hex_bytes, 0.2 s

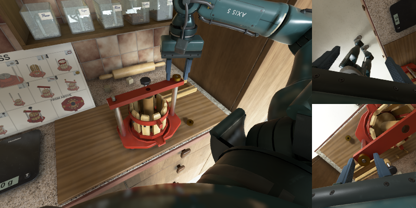R 68 266 401, -1 100 1, -100 -1 -6, 46. L -377 165 -54, 0 100 0, 20 0 98, 110. Base. Head -38 45. Camera 1410, 0 70 71, 100 0 0

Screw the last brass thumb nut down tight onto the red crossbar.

8007FE8068137FE41495E800800800800800800000800800800800800
